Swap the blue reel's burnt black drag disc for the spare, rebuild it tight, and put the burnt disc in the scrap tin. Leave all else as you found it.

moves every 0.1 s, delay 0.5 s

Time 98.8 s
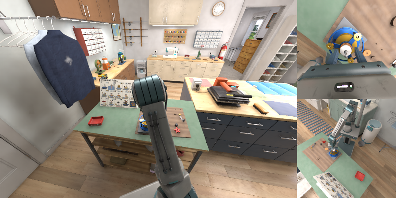C535 R501647395500600500576500565052e502542317

hold
hold
hold
hold
hold
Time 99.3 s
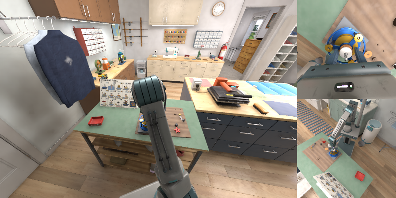C535 R501650395500600500576500564052e501542319

R501499499
R501495499
R501488499
R501482499
R501479500
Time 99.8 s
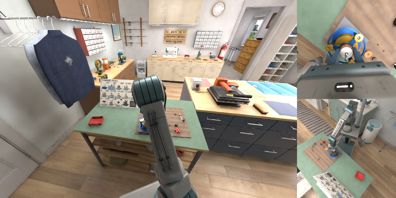C535 R501650395500600500576500565041e501542319

R501478500
R502481499
R502487499
R501493499
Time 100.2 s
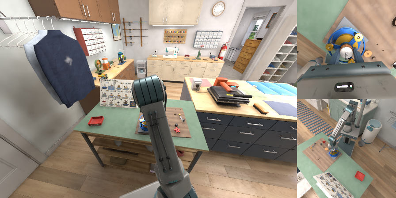C535 R501648395500600500576500565041e502542317

hold
hold
hold
R501494499
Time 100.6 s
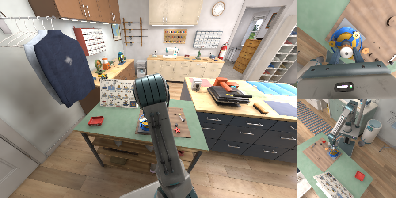C535 R501639395500600500577500564041e503539314

R503488498
R513488495
R527493491
R541505488
R550515486e509502507
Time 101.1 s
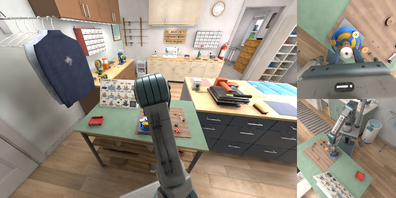C535 R501637395500600500576500564041e504539314

R552523485
R551526484
R551528484
R550530485
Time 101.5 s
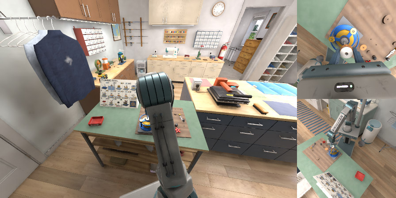C535 R506633393500600500576500564041e507537311

R544531487
R538530489
R526524492
R514517495
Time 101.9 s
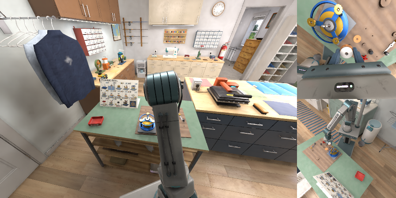C535 R523640388499600500576501565041e512536311

R505509497
hold
hold
hold
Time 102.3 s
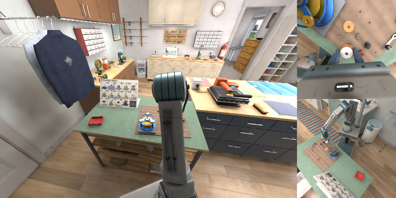C535 R543653382500600500576501565041e518538317

R501506499
R502513499
R502521499
R501524499
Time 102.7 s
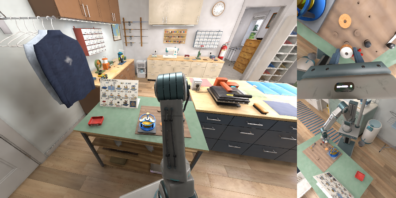C535 R547658381500600500576500565041e520539320

R500521499
R501517499
R501511499
R501508499
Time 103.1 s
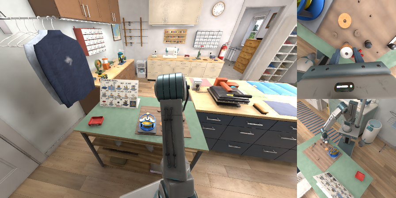C535 R547661381500600500576500565041e520540321

hold
hold
hold
R500501499500500500515
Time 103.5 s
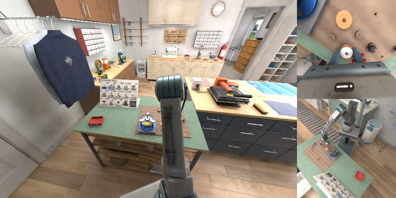C535 R547669381500600500576500565041e521544326

R500501499500500500511
hold
R501500499
R501499499
R501494499
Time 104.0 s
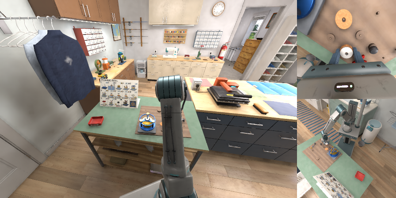C535 R547670381500600500576500565041e521545327

R500488499
R498479500
R493472501
R482467505e485493488
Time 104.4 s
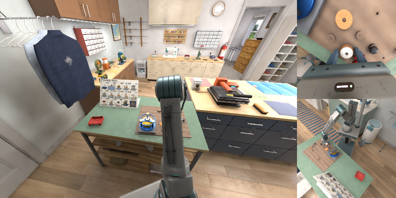C535 R547670380500600500576500565052e521545327

R471466507500500500488e481494488
R462466510e480496489
R459466511
R458467511
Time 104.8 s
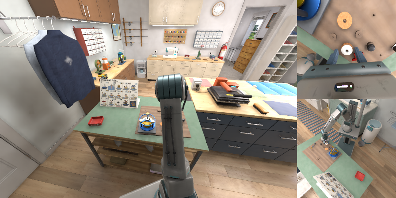C535 R546664381500600500576500565052e521543324

R456468511
R454470512
R454473512
R456479512
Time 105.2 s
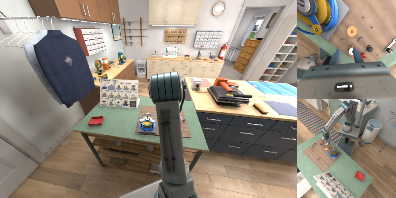C535 R534650385500600500576500564040e515538316

R460486510
R472497507
R485506503
R495507501
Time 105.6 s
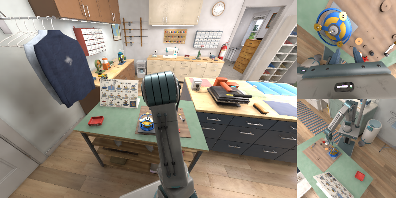C535 R516636390500600500577500564040e510536311

hold
hold
hold
R502505499
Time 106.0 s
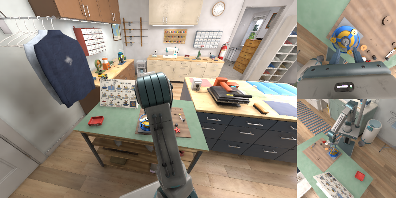C535 R502632394500600500576500564040e505537311

R502511499
R501519499
R501525499
R501527498
R501525499e489513518
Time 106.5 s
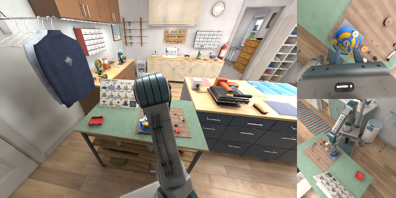C535 R500633395500600500576500564040e504538312

R501520499e490513516
R500517498
R501511498
R501507499
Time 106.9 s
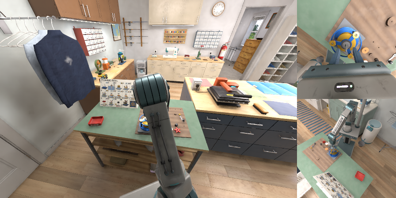C535 R501640395500600500577500564040e503540315

hold
hold
R500501499500500500485
hold
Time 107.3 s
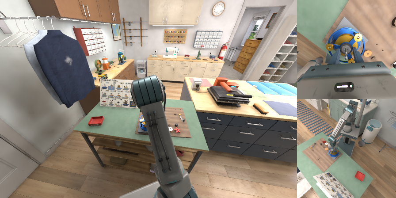C535 R501648395500600500576500564040e501542318

R500501498
hold
R502500499
R502497499
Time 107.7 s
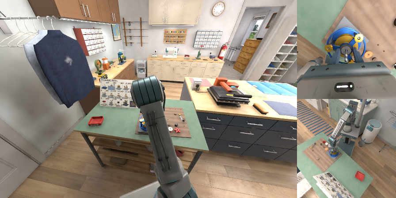C535 R501650395500600500576500564040e500543319

R501491499
R501484499
R501479499
R501478499
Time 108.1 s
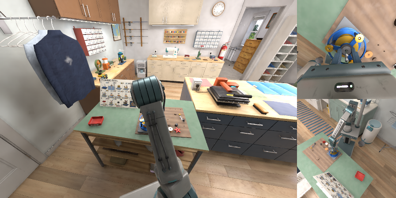C535 R500650395500600500576500565031e500543319

R501479499
R501484499
R501490499
R501495499
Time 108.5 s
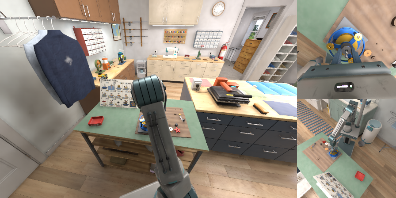C535 R501646395500600500576500565031e501542317

R501499499
hold
hold
hold
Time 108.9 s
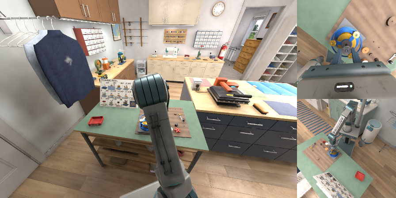C535 R501638395500600500576500564031e503539314

R501494499
R503487499
R515486500
R530491502
R544503504
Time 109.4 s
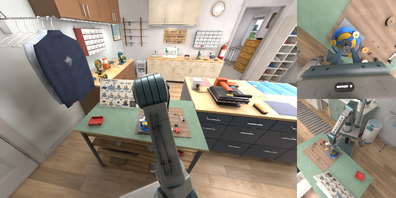C535 R501637395500600500576500564031e503539314

R552516505
R553529505
R549536504e507517530
R538542502e504519531
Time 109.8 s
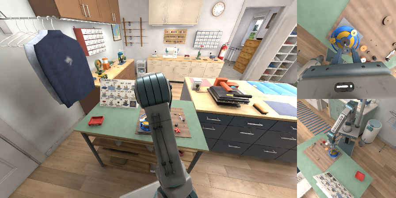C535 R503633395500600500576500564031e504538312

R526542500e503520530
R514533499e501518525
R507522500
R502511499
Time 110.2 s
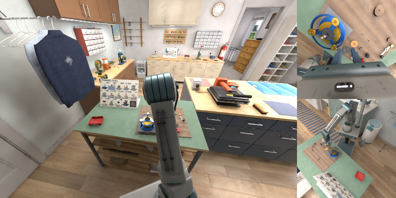C535 R522638397500600500576501564031e511539318

hold
hold
hold
R501506499
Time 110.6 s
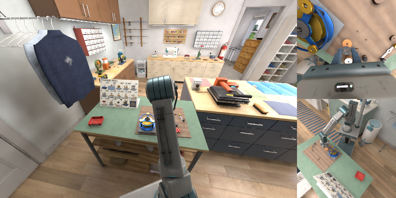C535 R533655397500600499576500565031e513545326

R502513499
R502521499
R502523500
R501521499
R501516499
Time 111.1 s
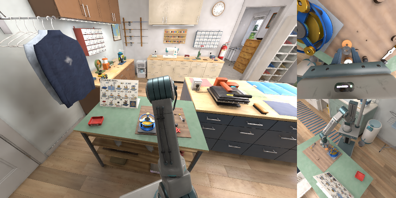C535 R533657397500600500576500565031e513546327

R500511499
R501507499
R501504499
hold
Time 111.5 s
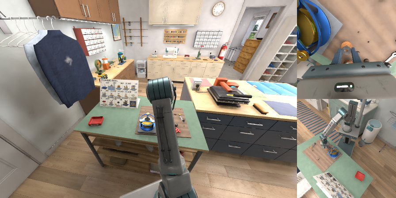C535 R534664397500600499576500565031e513549331

hold
R501500499500500501521
hold
hold
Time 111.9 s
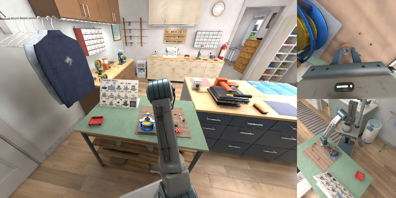C535 R534669397500600499576500565031e513551333

R500501499
R500500499
R500495499
R500486499
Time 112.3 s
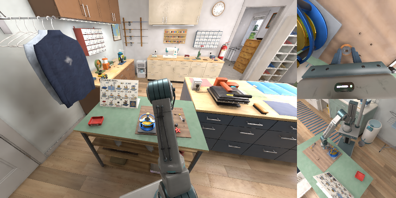C535 R534669397500600500576500565032e513551334

R499473499
R497461499
R492453498
R486449497e490488481
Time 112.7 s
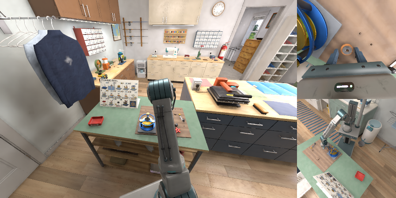C535 R534669397499600499576501565052e514551334

R478451496
R469455496
R461464495
R455473495500500499500
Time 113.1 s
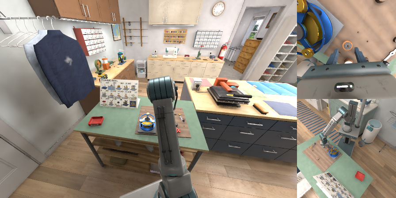C535 R533657397499600500576501565052e514546328

R452486494
R456496494
R469504496
R482507497
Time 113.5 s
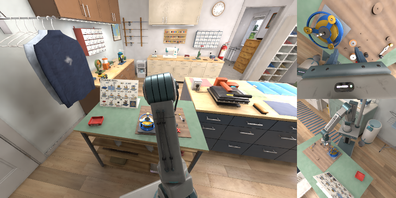C535 R522637396499600500576501564052e511539318

R493506498
hold
hold
R501500499
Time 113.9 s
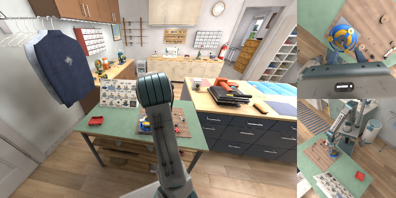C535 R504632395500600500577500564052e506537312

R501501499
R501505499
R501511499
R501519499
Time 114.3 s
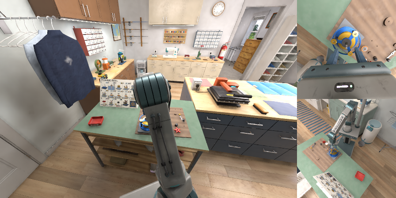C535 R501633395500600500577500564052e504538312

R501526499
R501528498
R500526499
R500522499
R501518499
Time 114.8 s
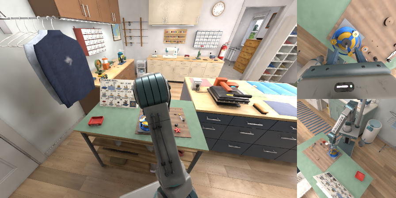C535 R501635395500600500576500564052e503538313

R501512499
R501507499e493509511
R501503499e493508509
hold
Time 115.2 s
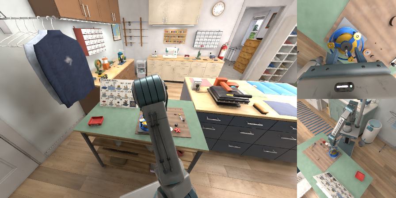C535 R501646395500600500576500564052e502541317

hold
hold
R500500498500500501484
hold
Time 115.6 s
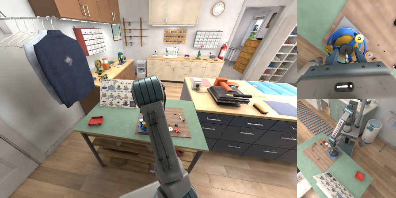C535 R500651395500600500576500564052e501543319

hold
R501501499
R501498499
R501494499
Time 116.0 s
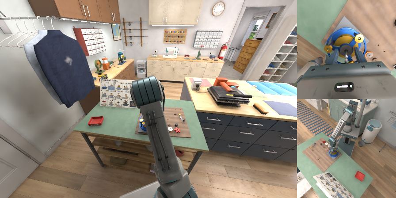C535 R501651395500600500576500564052e500543319

R501487500
R501480499
R501477499
R501476499
R501480499
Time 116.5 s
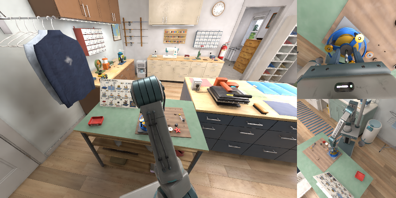C535 R500651394499600500576501564041e500543319

R501486499
R501492499
hold
R501500499
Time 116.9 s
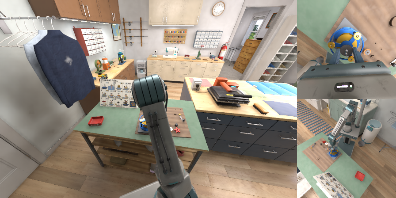C535 R501644395499600500576501564041e502541316

hold
hold
R501494499
R503488499
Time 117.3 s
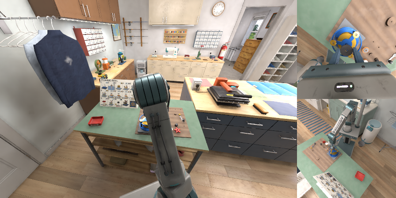C535 R500637395499600500577501564041e503539313

R515488500
R528494500
R542505502
R551516502
R555524502
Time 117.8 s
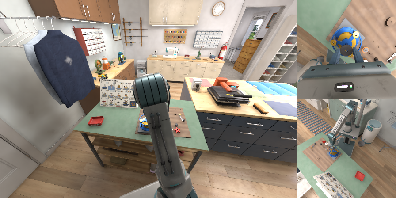C535 R501636395499600500576501564041e503539313

R555526503e509513526
R553529502
R549530501
R546531501
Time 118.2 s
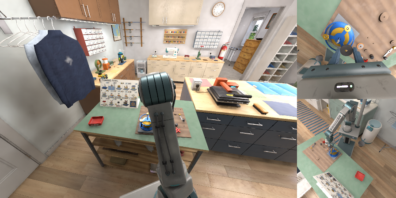C535 R513635396499600500576501564041e507538314

R540530501
R526524500
R514517499
R506509499
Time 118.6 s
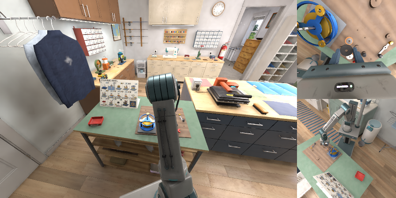C535 R534646396499600499576501564041e513541321

hold
hold
hold
hold
